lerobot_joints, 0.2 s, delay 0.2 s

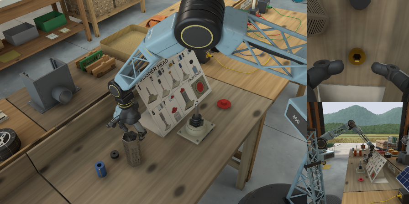R joints 13 59 -23 86 31 41 1, 722 -358 39, 0 0 -100, 63 -77 0, 50, tips 0 -38 160, 30 122 159, 0 36 163, -30 122 159. Torso joints 577. Base. Camera 698 495 927, -8 -76 -64, -98 18 -9
{"j1.pos": 13.3, "j2.pos": 59.0, "j3.pos": -23.0, "j4.pos": 86.3, "j5.pos": 30.6, "j6.pos": 41.1, "j7.pos": 1.0, "grip.pos": 33, "thumb_x.pos": 0.0, "thumb_y.pos": -37.9, "thumb_z.pos": 160.0, "index_x.pos": 30.3, "index_y.pos": 122.5, "index_z.pos": 159.0, "middle_x.pos": 0.0, "middle_y.pos": 35.7, "middle_z.pos": 162.5, "ring_x.pos": -30.3, "ring_y.pos": 122.2, "ring_z.pos": 159.2, "t1.pos": 576.8, "forward.pos": 0.0, "left.pos": 0.0, "turn_left.pos": 0.0}

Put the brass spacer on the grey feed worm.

{"j1.pos": 13.4, "j2.pos": 60.3, "j3.pos": -22.4, "j4.pos": 85.9, "j5.pos": 30.9, "j6.pos": 40.1, "j7.pos": 1.0, "grip.pos": 30, "thumb_x.pos": 0.0, "thumb_y.pos": -34.5, "thumb_z.pos": 158.0, "index_x.pos": 30.3, "index_y.pos": 125.4, "index_z.pos": 156.2, "middle_x.pos": 0.0, "middle_y.pos": 32.7, "middle_z.pos": 160.5, "ring_x.pos": -30.3, "ring_y.pos": 124.9, "ring_z.pos": 156.7, "t1.pos": 576.7, "forward.pos": 0.2, "left.pos": 0.0, "turn_left.pos": 0.0}
